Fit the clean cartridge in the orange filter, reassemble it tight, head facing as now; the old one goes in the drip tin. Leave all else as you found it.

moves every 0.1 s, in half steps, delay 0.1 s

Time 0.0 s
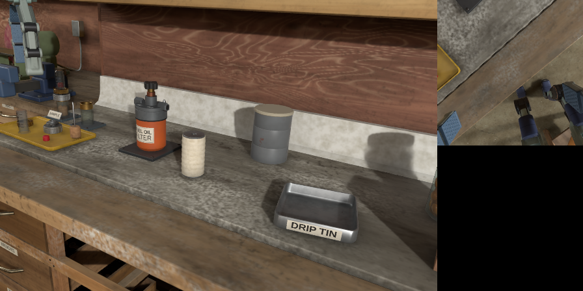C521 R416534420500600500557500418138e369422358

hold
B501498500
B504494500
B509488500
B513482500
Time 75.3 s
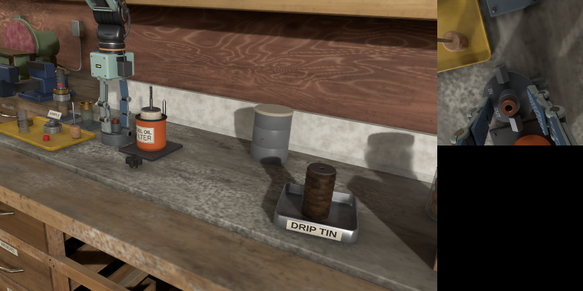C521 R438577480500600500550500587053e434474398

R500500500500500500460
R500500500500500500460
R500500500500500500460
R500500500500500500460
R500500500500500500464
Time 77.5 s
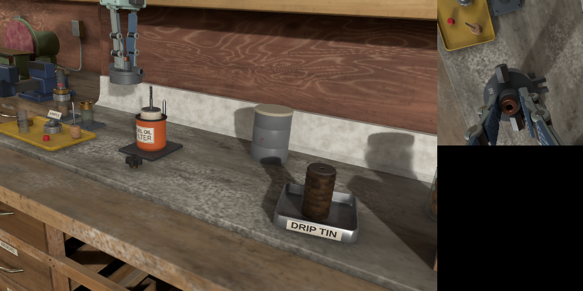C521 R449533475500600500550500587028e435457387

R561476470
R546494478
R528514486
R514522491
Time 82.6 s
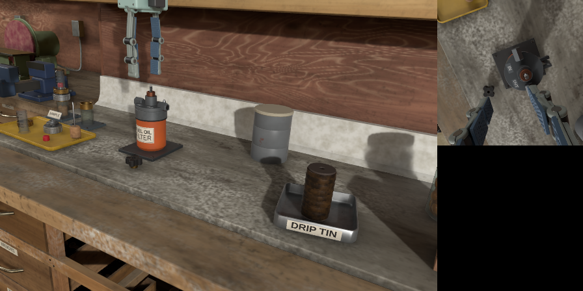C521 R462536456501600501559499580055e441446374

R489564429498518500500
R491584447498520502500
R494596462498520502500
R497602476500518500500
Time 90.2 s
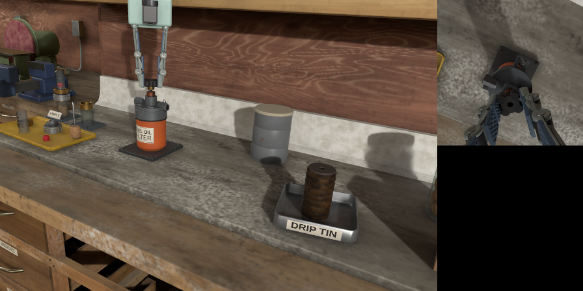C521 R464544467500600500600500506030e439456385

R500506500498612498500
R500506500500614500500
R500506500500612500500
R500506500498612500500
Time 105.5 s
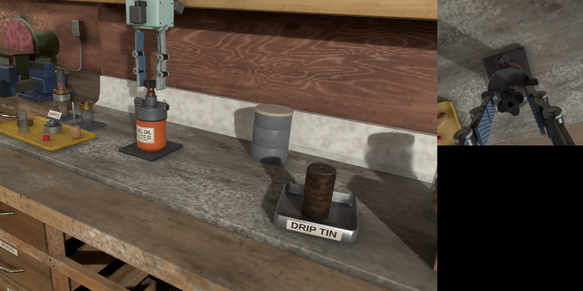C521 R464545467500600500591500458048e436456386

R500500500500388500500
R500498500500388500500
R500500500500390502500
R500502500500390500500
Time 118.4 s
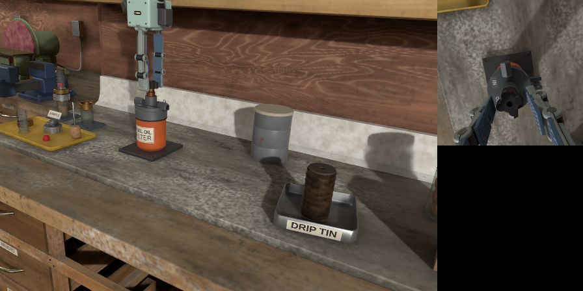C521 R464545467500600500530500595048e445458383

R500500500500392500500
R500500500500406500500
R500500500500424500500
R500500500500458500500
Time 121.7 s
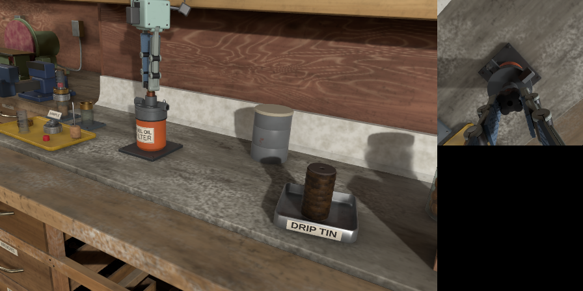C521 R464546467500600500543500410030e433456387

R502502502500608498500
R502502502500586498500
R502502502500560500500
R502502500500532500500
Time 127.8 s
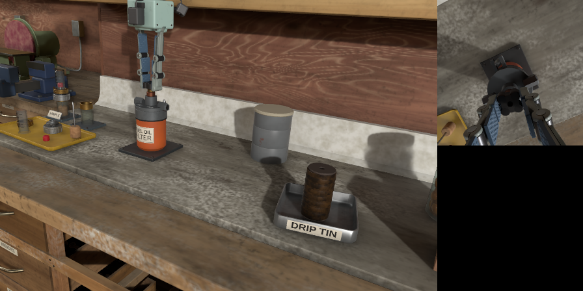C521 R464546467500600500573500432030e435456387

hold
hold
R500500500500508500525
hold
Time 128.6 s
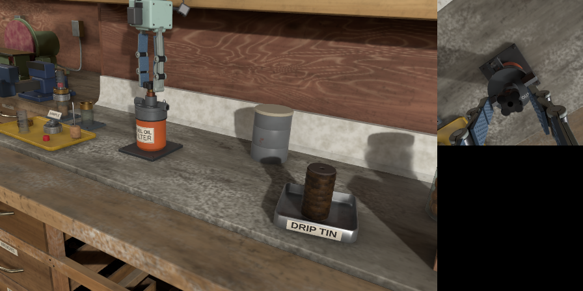C521 R464546467500600500566500425055e435456387

R500488500
R500464500
R496448493500492498540
R491444479500480500540
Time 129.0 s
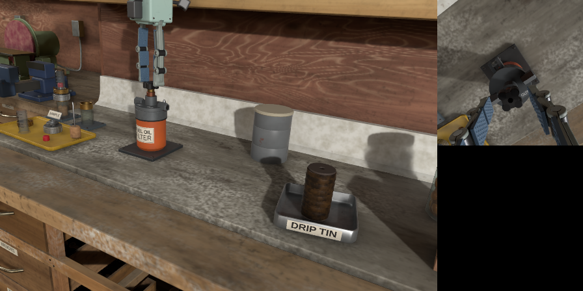C521 R464541467500600500566500425055e434455386

R483452461500470500540
R479464441500466500537e494440442
R472472428500466500500
R469478423498466500500
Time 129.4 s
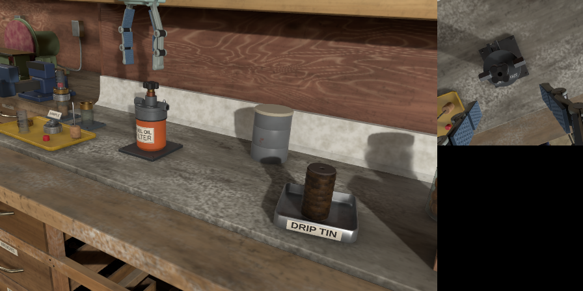C521 R461532459500600501579500439089e432445377

R470482429498468500500
R475486440498472500500
R485490458498482500500
R494496481
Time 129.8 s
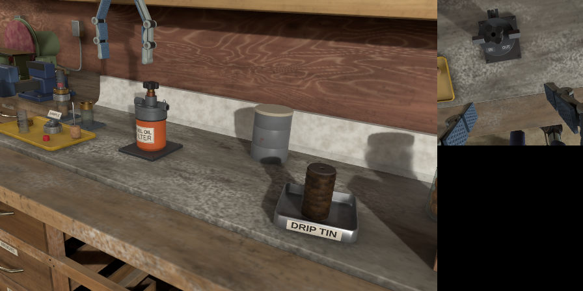C521 R454528443501600501592500461100e428434363

hold
hold
hold
hold
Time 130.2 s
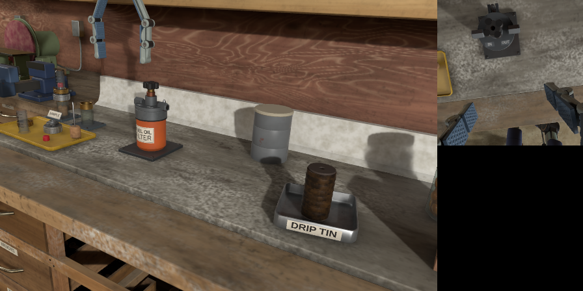C521 R454527442500600500593500462100e427432361

hold
hold
hold
hold
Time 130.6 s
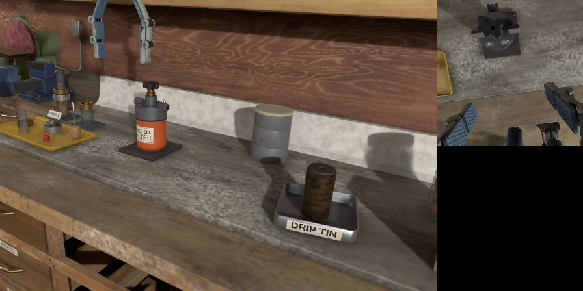C521 R454527442500600500593500462100e428433362

hold
hold
hold
hold
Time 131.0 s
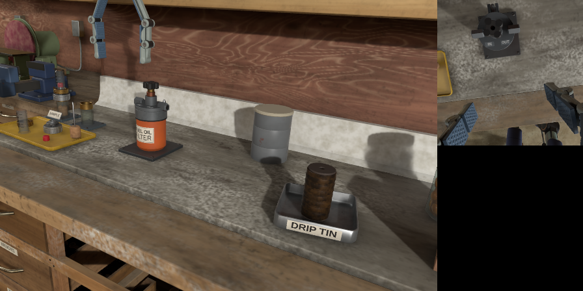C521 R454527442500600500593500462100e428433362

done
